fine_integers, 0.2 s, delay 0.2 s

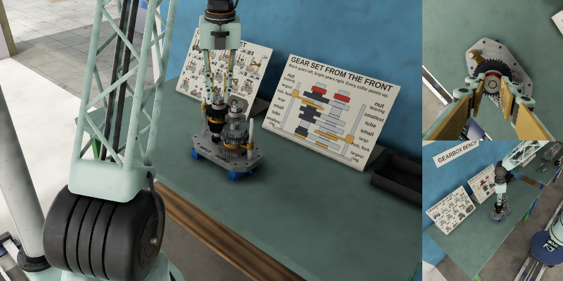R 659 347 245, 0 0 -100, 69 -72 0, 29. Camera -160 -394 798, 61 57 -55, 69 -73 0
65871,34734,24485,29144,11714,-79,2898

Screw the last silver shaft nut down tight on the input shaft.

65949,34793,24487,29108,11803,-72,4126
